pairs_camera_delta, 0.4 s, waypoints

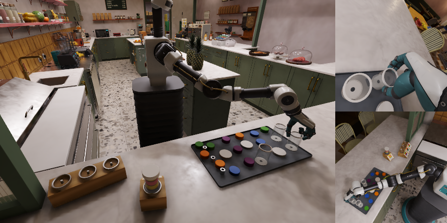R 611 113 797, 3 88 48, 96 11 -25, 45, tips 15 15 125, 24 76 125, 6 75 125, -10 40 65, -21 39 58. Base. Camera 580, -2 -88 -48

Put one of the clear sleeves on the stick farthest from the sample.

position x=+0 y=-17 z=-9 grip=-16 thumb thumb_x=+1 thumb_y=+16 thumb_z=-2 index index_x=-1 index_y=-9 index_z=-1 middle middle_x=+0 middle_y=-8 middle_z=-2 ring ring_x=+0 ring_y=+0 ring_z=-4 little little_x=+1 little_y=+1 little_z=-4 | base forward=+0 left=+0 turn_left=+0.0
